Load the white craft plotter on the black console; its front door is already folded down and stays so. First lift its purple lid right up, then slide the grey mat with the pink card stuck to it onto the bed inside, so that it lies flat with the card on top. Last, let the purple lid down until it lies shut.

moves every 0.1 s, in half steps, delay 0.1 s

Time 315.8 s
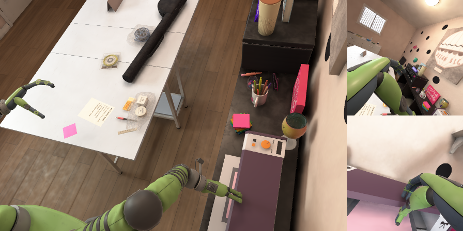C556 R513795333547588495575457450050t515508646i523573644m506573644e450681294 L333706414592539493482524405118t515527641i523390644m506390644e229644329

R498502499
R498502499
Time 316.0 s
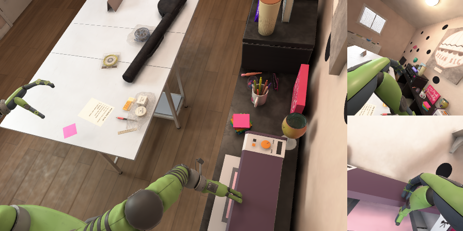C556 R513796333547588495575457450051t515508646i523573644m506573643e450681295 L333706414592539493482524405118t515527641i523390644m506390644e229644329

R498502499
R498502499
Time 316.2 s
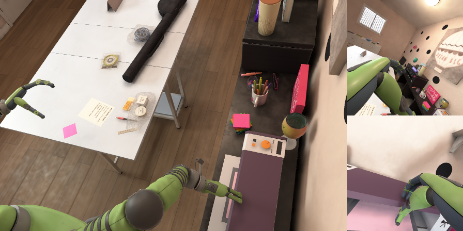C556 R513796333547588495575457450051t515508646i523573644m506573643e451681295 L333706414592539493482524405118t515527641i523390644m506390644e229644329

R496502498
R496504498
